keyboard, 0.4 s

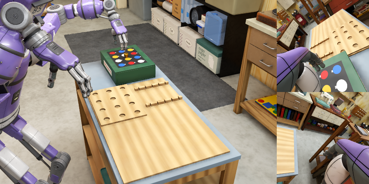R -201 417 700, 0 100 0, 96 0 -29, 96, tips 15 -12 123, 21 106 124, 4 106 125, -13 107 122. L -121 647 1529, 2 100 2, -55 -1 84, 70, tips 15 -5 124, 24 -89 125, 6 -89 126, -10 -40 66. Base. Camera 825, -1 53 85, 100 2 0

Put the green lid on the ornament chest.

L> a53 r10 s55
